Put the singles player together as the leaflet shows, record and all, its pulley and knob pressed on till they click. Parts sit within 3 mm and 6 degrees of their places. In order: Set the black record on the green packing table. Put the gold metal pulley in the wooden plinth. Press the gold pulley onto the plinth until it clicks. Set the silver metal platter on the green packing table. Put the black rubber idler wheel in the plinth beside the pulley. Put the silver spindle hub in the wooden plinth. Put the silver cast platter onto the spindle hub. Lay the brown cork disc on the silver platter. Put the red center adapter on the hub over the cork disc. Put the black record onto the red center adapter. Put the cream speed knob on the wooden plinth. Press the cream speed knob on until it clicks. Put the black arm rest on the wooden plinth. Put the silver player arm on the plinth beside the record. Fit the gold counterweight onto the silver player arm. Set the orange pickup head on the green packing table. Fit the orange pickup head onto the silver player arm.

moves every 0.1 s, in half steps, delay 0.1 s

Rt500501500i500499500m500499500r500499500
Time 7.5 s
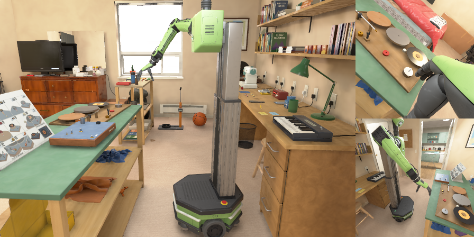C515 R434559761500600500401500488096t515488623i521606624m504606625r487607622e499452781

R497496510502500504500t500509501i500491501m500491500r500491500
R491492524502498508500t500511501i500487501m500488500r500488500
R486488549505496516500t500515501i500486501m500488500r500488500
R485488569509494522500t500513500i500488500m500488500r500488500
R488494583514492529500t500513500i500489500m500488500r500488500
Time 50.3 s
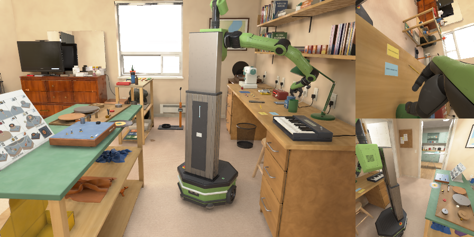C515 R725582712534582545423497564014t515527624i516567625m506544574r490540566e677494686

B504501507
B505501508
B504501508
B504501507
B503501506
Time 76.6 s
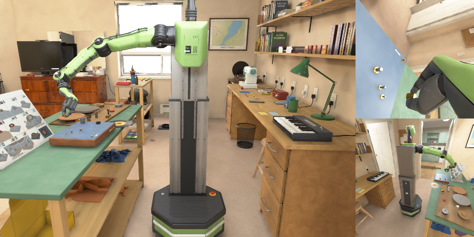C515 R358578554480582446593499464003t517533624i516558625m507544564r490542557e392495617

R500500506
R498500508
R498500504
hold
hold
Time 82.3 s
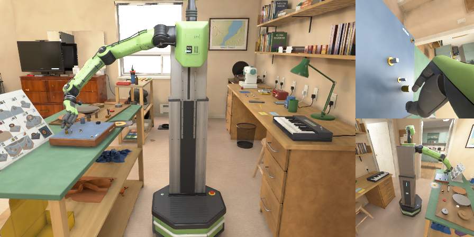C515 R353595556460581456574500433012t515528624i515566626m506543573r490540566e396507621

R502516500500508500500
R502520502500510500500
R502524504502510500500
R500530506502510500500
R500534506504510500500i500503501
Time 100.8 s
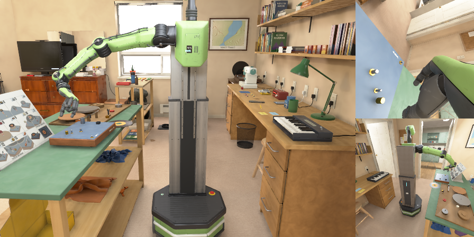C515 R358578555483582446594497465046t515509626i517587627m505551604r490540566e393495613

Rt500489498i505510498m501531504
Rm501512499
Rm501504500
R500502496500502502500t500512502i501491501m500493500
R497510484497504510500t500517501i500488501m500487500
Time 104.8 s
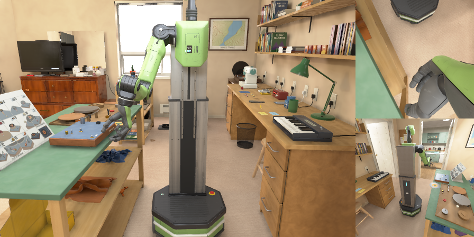C515 R429581488428559464553580528032t515523624i524570626m506570625r490541566e455548565

hold
hold
B497500500
B490500500
B479500499
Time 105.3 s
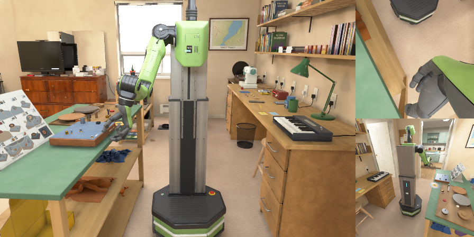C515 R430581489428560464553580528032t515523624i524570626m506570625r490541566e455548565

B469500499
B460500499
B453500498
B445500498
B438500498
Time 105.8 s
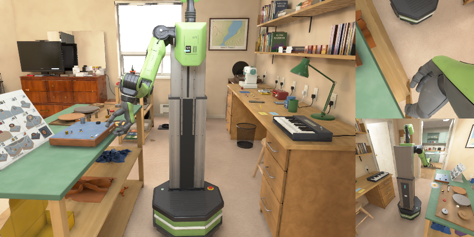C515 R428581508428560464553580528032t515523624i524570626m506570625r490541566e454548582

B434500498
B430500497
B428500497
B428500497
B429500497
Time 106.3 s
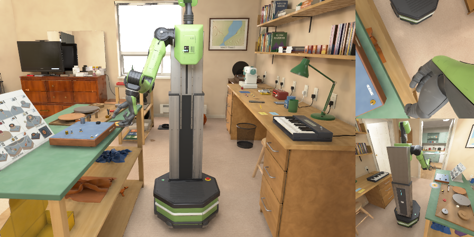C515 R426581545428560465553580527032t515523624i524570626m506570625r490541566e453548617

B431500497
B434500497
B440500497
B446500498
B454500499
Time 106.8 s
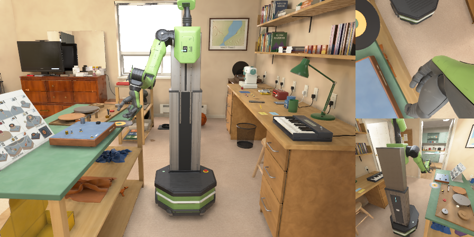C515 R424581580428560465553580526032t515523624i524570626m506570625r490541566e451548652

B462500499
B471500499
B481500499
B491500499
B498500496
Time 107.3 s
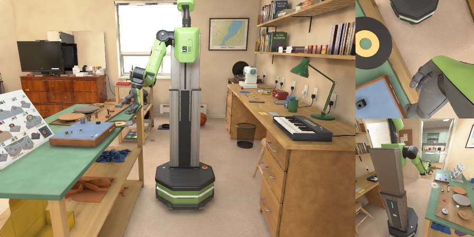C515 R423581596427560466554580526032t515523624i524570626m506570625r490541566e451548671

B501500487
B501500474
R498500504 B500500461
B500500450
B500500440
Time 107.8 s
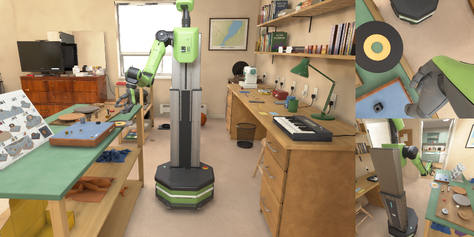C515 R412581604425560472555580522032t515523624i524570626m506570625r490541566e446548676

R498500500 B500500433
R498500500500500500500 B500500426
B500500422
B500500419
B500500419
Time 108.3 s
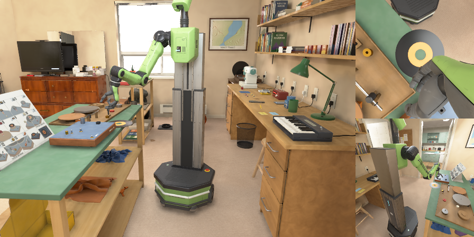C515 R381581635420559493559580507032t515523624i524570626m506570625r490541566e434548695

B500500419
B500500423
B500500428
B500500435
B499500443
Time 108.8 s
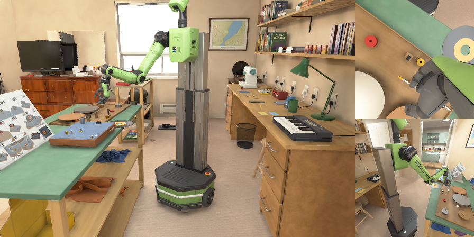C515 R359581676421559515559580490032t515523624i524570626m506570625r490541566e426549719

R502498498 B499500453
B500500464
B500500477
B500500489
R500500496
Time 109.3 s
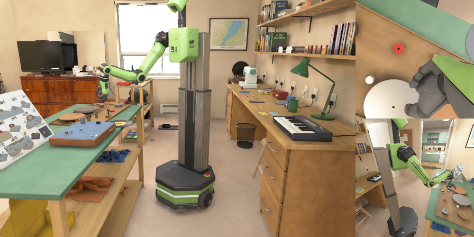C515 R353581698424560525557580482032t515523624i524570626m506570625r490541566e425548733

hold
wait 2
R500500502
hold
hold
R500516498500498500500
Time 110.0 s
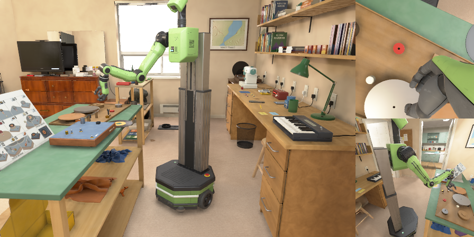C515 R353581698424560525557580482032t515523624i524570626m506570625r490541566e425548734

R500536498
R498556500500496500500
R498562500498496500500
R500562500498496500500
R502552500498496500500
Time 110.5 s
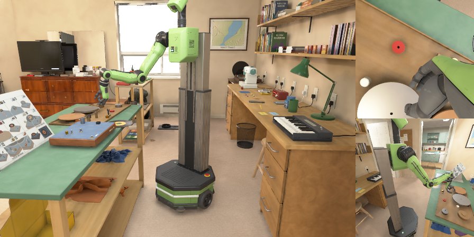C515 R352591698423560523557580483032t515523624i524570626m506570625r490541566e426550734

R502538500500496500500
R502524500
R502512500
hold
hold
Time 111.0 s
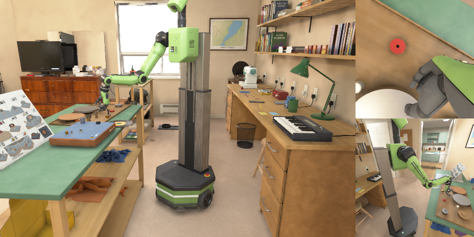C515 R353600698423560521558580484032t515523624i524570626m506570625r490541566e428551735

R496510500
R490520501
R486524503500502500500
R484520501
R484516501500502500500
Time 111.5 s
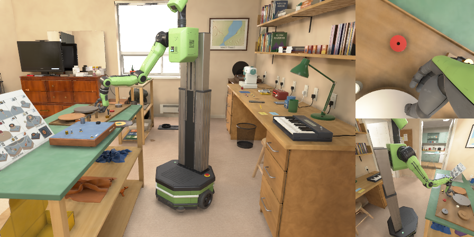C515 R351604698423560522558580484032t515523624i524570626m506570625r490541566e427550734

R484510501500502500500
R484506501500504500500
R482504501500504500500
R484504503500504500500
R486502501
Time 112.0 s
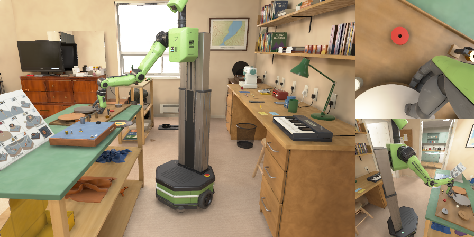C515 R346606699424560524558580482032t515523624i524570626m506570625r490541566e424547731

R492502500500502500500
hold
Rm500501501
Rt500504500i500495500m500497501
Rt500505500i500494500m500496500
Rt500505500i500494500m500495500
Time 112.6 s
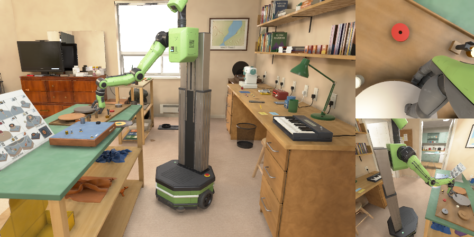C515 R345606699424560525557580481031t515524624i524570626m506569625r490541566e422545730

Rt500504500i500494500m500494500
Rt500504500i500494500
Rt500504500i500494500m500495500
R500498500t500504500i500499500m500494500
Rt500499500m500494500
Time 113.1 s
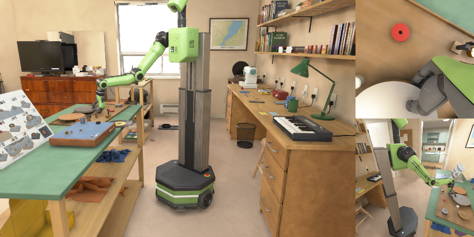C515 R345607699424560525557580481017t515530625i524562626m506561626r490541566e422546730

Rt500505498i499494498m500498498
Rt501515496i498488497m500494496r500500498
Rt502524492i498485495m499490494r500500497
Rt503525491i497485495m499488495
Rr500500497
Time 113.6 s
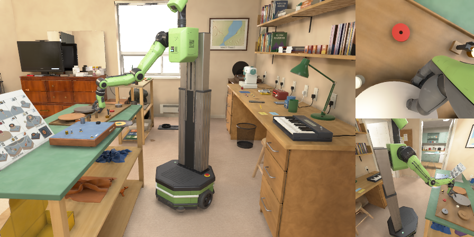C515 R345606699424560525557580481012t515532624i524560626m506559625r490541564e422546730

Rm500489494r500500497
hold
Rr500500497
hold
hold
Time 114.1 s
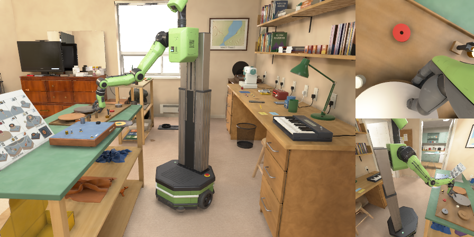C515 R345606700424560525557580481011t515533624i523559625m507558625r490541560e422546731

R500502500500494502500r500501497
R500502506500488506500
R501502512501480510500
R503500516503474512500r500501499
R505496520503470516500
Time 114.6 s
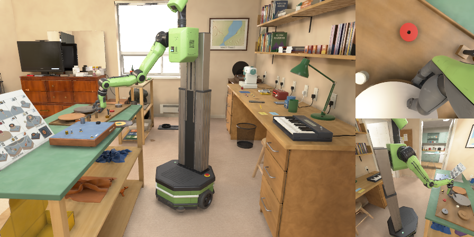C515 R345606701418555517554583487010t515533624i523558625m507558625r490542557e425549735

R505494522503468518500
R505494524501468522500t503523491i499489496r500501499
R503494524501468524500
R503492524499470526500
R501490522497470526500
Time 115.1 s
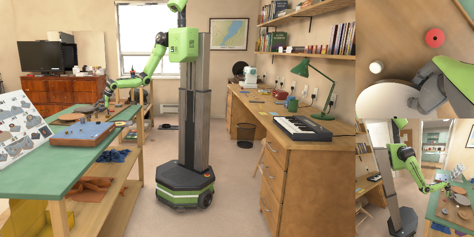C515 R345604706408539493539592502008t515535623i524557625m507558624r490543555e433556750

R499492520495472528500
R499492520493472528500
R497492520493474528500
R495490520491474528500
R495488516491476526500
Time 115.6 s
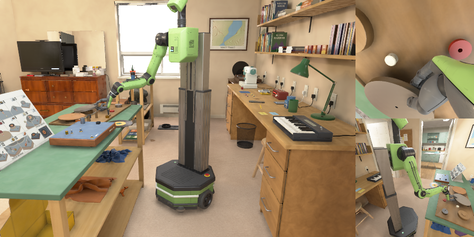C515 R344602711406515469514599504007t516535623i524557625m507557624r490543555e440557766

R497486514491478524500
R497480512491482520500
R496474508493488516500
R496460502495492512500
R498448500494496508500
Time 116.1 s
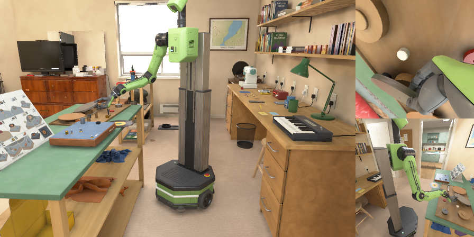C515 R344597713411497455497600499009t516534624i524557625m507558624r490543555e442555777

R496432498496502506500t501523490i498491496m499490496
R492422498498504504500
R490418499498508504500
R492420500498508502500
R495428510498510502500
